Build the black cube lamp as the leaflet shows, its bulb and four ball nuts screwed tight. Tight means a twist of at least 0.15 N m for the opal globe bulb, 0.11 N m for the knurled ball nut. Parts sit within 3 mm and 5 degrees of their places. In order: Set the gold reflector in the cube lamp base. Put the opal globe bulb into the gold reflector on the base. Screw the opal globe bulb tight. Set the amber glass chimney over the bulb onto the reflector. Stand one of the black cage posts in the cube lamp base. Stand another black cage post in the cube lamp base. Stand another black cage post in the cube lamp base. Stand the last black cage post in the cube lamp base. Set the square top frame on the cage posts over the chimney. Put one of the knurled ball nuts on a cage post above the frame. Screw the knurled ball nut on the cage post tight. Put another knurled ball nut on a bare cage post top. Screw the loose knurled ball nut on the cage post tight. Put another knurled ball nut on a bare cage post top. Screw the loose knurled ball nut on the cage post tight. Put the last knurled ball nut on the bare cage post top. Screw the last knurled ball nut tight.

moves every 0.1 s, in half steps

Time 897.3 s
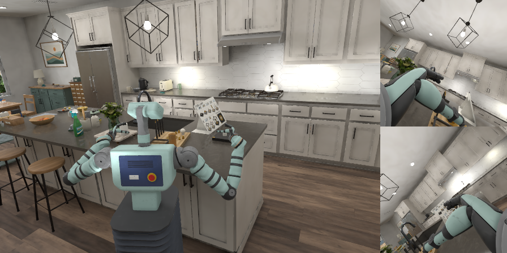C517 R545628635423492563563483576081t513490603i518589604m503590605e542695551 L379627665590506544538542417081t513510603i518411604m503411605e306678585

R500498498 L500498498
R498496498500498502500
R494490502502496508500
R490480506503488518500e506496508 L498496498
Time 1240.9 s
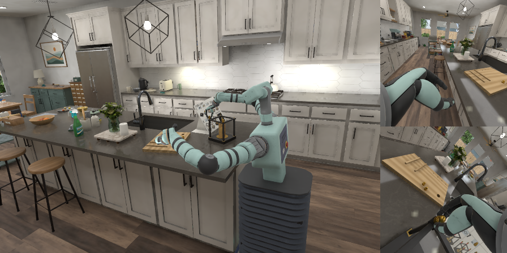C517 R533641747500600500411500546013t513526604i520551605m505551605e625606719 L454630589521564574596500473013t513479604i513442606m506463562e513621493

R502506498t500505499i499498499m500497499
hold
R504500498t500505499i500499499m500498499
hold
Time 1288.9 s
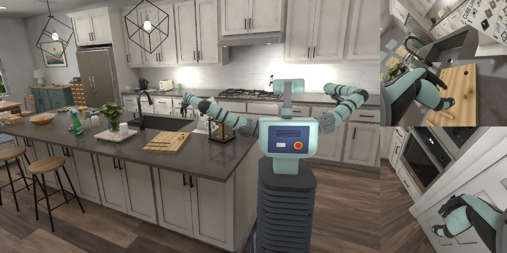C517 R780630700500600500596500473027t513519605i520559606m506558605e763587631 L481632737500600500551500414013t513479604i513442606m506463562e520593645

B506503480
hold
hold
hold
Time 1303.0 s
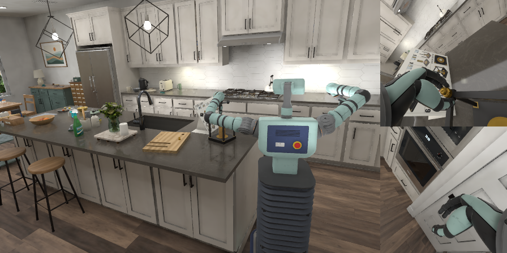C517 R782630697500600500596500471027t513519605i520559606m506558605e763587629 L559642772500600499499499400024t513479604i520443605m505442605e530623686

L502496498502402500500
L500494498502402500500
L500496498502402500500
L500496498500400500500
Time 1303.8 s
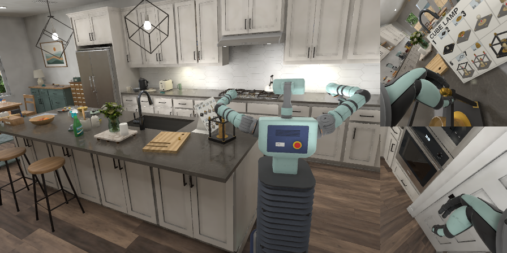C517 R782630697500600500596500471027t513519605i520559606m506558605e763587629 L559642773500600500599500487017t513475605i520445605m506446605e550612701

L498490496502470502500i500503501m499500500
L498494496500500500500t500497499i499500500m499502499
L498496496500524500500t500492498i499501499m500504499
L498500496500554500500t500494498m500503499
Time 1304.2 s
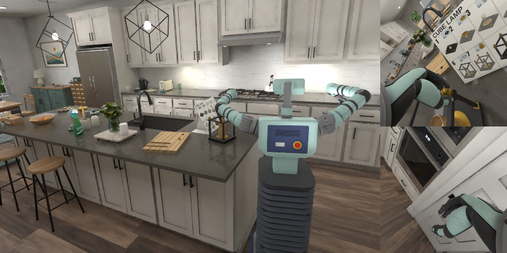C517 R782630697500600500596500471027t513519605i520559606m506558605e764587629 L559642773500600500598500480014t513473604i520446605m505447605e551610702

L498500496498582498500i500502499m500503499
L498498496500594498500t500494498m500504498
L498498496500596500500t499493498i500503499
L500498498500596500500t499492497m500505498
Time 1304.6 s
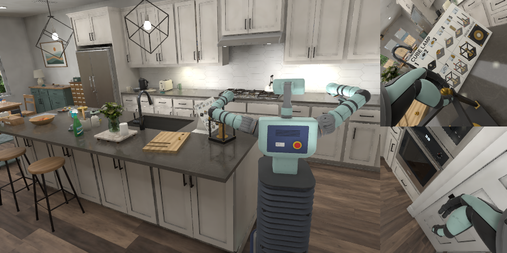C517 R782630697500600500596500471027t513519605i520559606m506558605e764587629 L559642772499600499563500422013t514473604i520446605m505447605e537616693

L500496498500596498500t499491497i499504499
L500496498500596498500
L500496498500596498500m500506498
L498496498500596498500
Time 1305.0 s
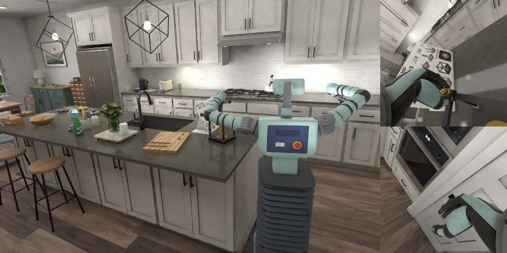C517 R782630697500600500596500471027t513519605i520559606m506558605e763587629 L559642772499600499495499400013t514472604i520447605m505447605e529619685

L498496498500596498500
L500496498500596498500
L500496498500596498500
L500496498500596498500
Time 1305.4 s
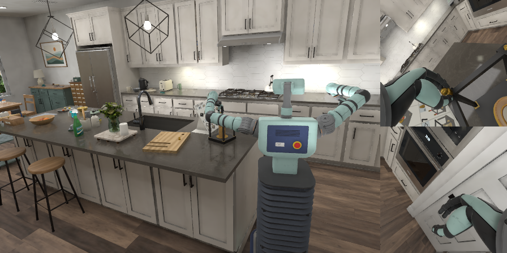C517 R782630697500600500596499471027t513519605i520559606m506558605e763587629 L558642773500600499430500429013t514472604i520447605m505447605e532623689

L502496498502590500500t499493498i500503499m500504498
L504496496502564500500t500498500i500501500m500501500
L504496496500532500500t500501500i500499500m500499500
L502496496498512502500t500501500i500498500m500499500
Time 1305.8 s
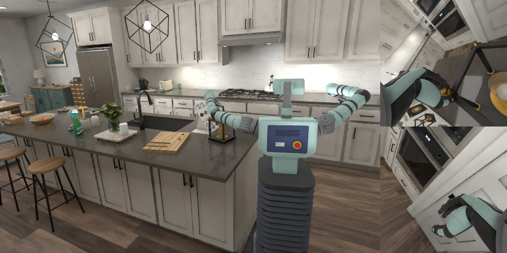C517 R782630697500600500596500471027t513519605i520559606m506558605e764587629 L559642773501600500408501462015t514474604i520446605m506446605e543622698

Lt500501500i500497500m500498500
Lt500502500i500497500m500497500
Li500499500
L500498496500498500500
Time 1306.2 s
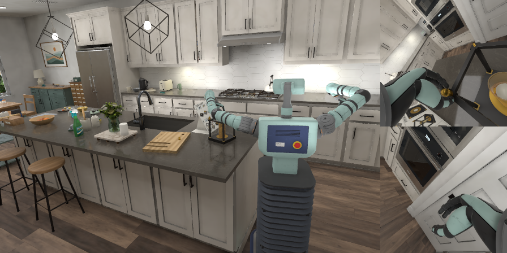C517 R782630697500600500596500471027t513519605i520559606m506558605e764587629 L559642773500600500407500462020t514476604i520444605m506444605e544621699

L500496496500488500500t500502500i500499500m500498500
L500496496500472500500t499502500
L498496496500440500500t499502500
L498496496500410500500t499502500
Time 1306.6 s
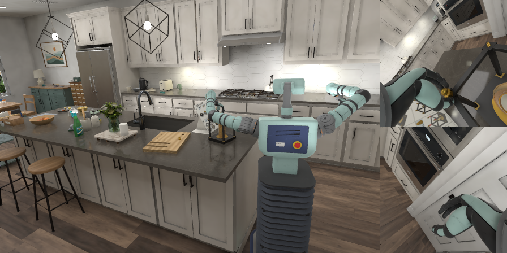C517 R782630697500600500596500471027t513519605i520559606m506558605e764587629 L559642773500600499425499433023t513478604i520443605m506442605e537623693

L500496496502398500500
L502496496502394500500
L502498496502394500500
L502498498502394500500
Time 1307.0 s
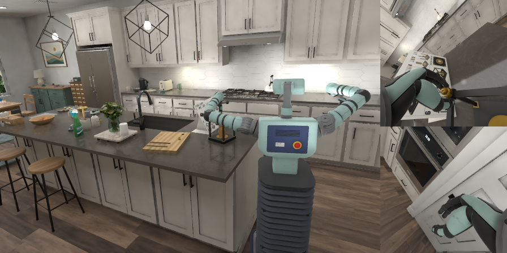C517 R782630697500600500596500471027t513519605i520559606m506558605e763587629 L559642772499600499495499400024t513479604i520443605m506442605e529619684

L502496498502394498500
L502496498502394500500
L502496498500394500500
L502494498500394500500t500498500i500501500m500503500
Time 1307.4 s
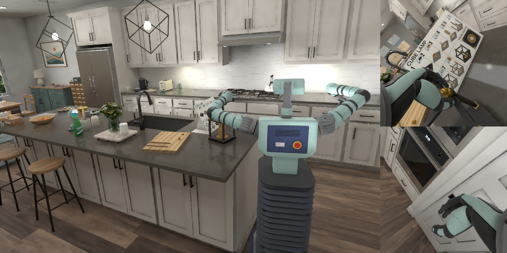C517 R782630697500600500596499471027t513519605i520559606m506558605e763587629 L559642773501600500569499427024t513479604i520443605m506442605e535616691

L500496498500394502500t500496500i500503500m500505500
L502496498498400502500t500496500
L502494498500432502500t500496500i500503500m500504500e562472537
L500492496500468504500i500503500
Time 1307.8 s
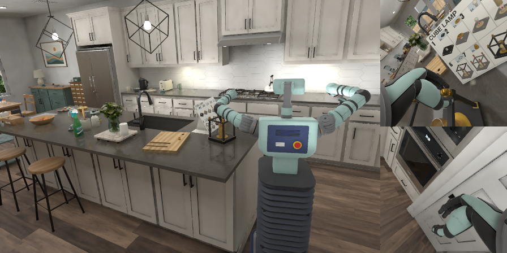C517 R782630697500600500596500471027t513519605i520559606m506558605e763587629 L559642773500600501598500480016t513475604i520446605m506446605e549611700

L498494494500498502500t500499500i500499501m500501500
L498496496500522500500t501496499i499500500m500503499
L498498496498556500500m500502499
L500498496498582500500t500495499i500502500m500504499
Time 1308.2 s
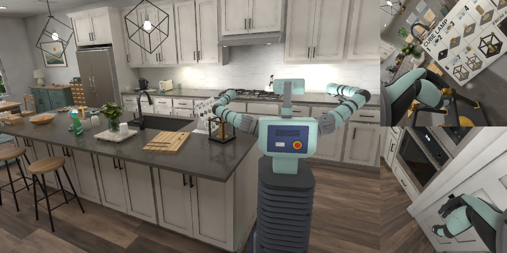C517 R782630697500600500596500471027t513519605i520559606m506558605e764587629 L559642773500600500589500454015t514474604i519446605m506447605e545612698

L500498498500594498500t499495499i501502500
L498496498500598498500t498494498i500503499m500505498
L498496496500598500500t498493498i500503499
L500498498500598498500t499492498i499503499m499506498
